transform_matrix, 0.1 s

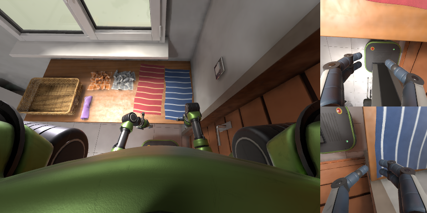R 321 -197 84, 21 0 -98, 98 0 21, 24, tips 0 -21 146, 12 20 147, -12 20 147. L 282 122 52, -1 0 -100, -6 -100 0, 53, tips 0 35 145, 12 -34 146, -12 -35 147. Base. Head 0 69. Camera 87 0 1010, 36 0 -93, 0 -100 0
right matrix: 0.001 0.977 0.214 0.321 1.000 0.000 -0.003 -0.197 -0.003 0.214 -0.977 0.084; gripper: 0.024; thumb: 0.000 -0.021 0.146; index: 0.012 0.020 0.147; middle: -0.012 0.020 0.147
left matrix: 0.998 -0.058 -0.006 0.282 -0.058 -0.998 0.003 0.122 -0.006 -0.003 -1.000 0.052; gripper: 0.053; thumb: 0.000 0.035 0.145; index: 0.012 -0.034 0.146; middle: -0.012 -0.035 0.147
base: 0.000 0.000 0.000
head: -0.001 1.200

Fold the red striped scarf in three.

right matrix: 0.009 0.980 0.201 0.331 1.000 -0.008 -0.005 -0.176 -0.003 0.201 -0.980 0.082; gripper: 0.025; middle: -0.012 0.020 0.146
left matrix: 0.984 -0.180 0.003 0.295 -0.180 -0.984 0.003 0.132 0.002 -0.004 -1.000 0.054; gripper: 0.030; thumb: 0.000 0.023 0.146; index: 0.012 -0.022 0.146; middle: -0.012 -0.022 0.147
